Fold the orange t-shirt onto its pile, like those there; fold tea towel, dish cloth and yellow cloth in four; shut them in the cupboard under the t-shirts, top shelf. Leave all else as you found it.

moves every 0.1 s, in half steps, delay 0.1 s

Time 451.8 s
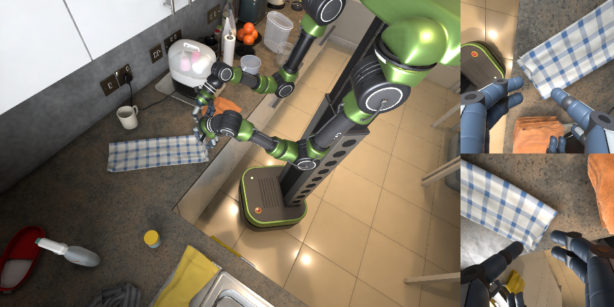C557 R485707429489598481574521564035t500473645i512525647m488525646e580689477 L489707397484598515411479541035t500526645i512474646m488474647e593689374

B498491509
hold
hold
hold
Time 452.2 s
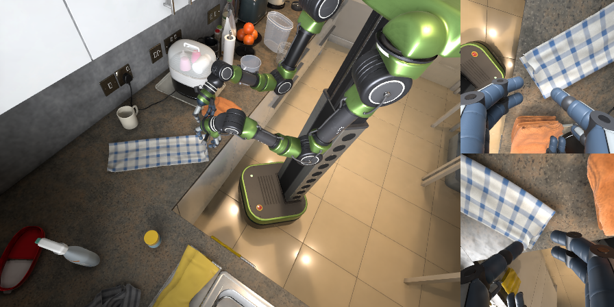C557 R486707429489598481572521566035t500473645i512525647m488525646e579689480 L491706397483598515410479538035t500526645i512474646m488474647e596689378

hold
hold
hold
hold
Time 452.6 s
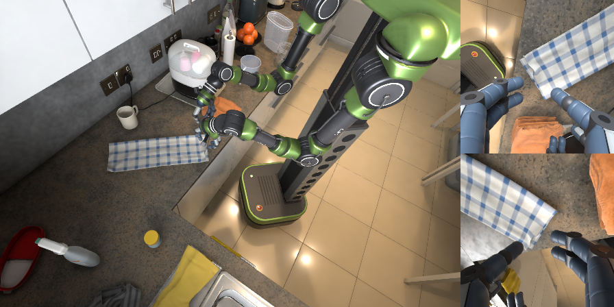C557 R486707428489598481572521566035t500473645i512525647m488525646e579689480 L491707396483597515410479538035t500526645i512474646m488474647e596689378

hold
hold
R502508498502500500500 L502510500498500500500
R504520498504500498500 L502522502496500498500
